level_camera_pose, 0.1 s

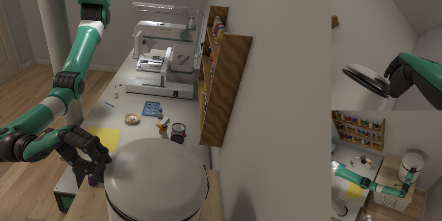R -126 405 362, 86 41 -31, 39 -91 -11, 26, tips 21 34 154, 30 80 155, 6 80 155. Camera 793, 4 56 83, 100 -7 0
R469601341586541469539409489026t500500500i500500500m500500500

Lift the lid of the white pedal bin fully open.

R471591341580548463548413491024t500501500
